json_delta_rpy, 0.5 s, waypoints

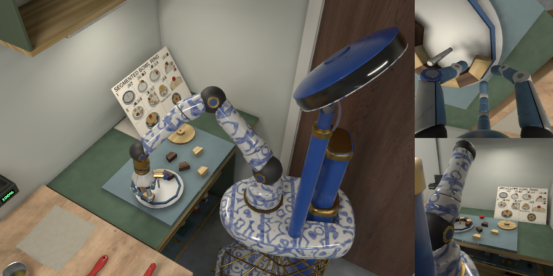R 533 41 69, 1 1 -100, 42 91 2, 42, tips 0 -42 146, 20 12 147, -19 11 146. Base. Camera 161 1000 1380, 9 -70 -70, -99 -12 -1

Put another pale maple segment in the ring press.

{"arm": {"position": {"x": -34.1, "y": -56.3, "z": 59.4}, "rotation": {"roll": -0.1, "pitch": -0.3, "yaw": 15.4}, "thumb": {"thumb_x": 0.0, "thumb_y": 0.2, "thumb_z": 0.0}, "index": {"index_x": 0.2, "index_y": 0.2, "index_z": -0.1}, "middle": {"middle_x": -0.3, "middle_y": 0.1, "middle_z": 0.1}}, "base": {"forward": 0.1, "left": -0.1, "turn_left": 0.0}}
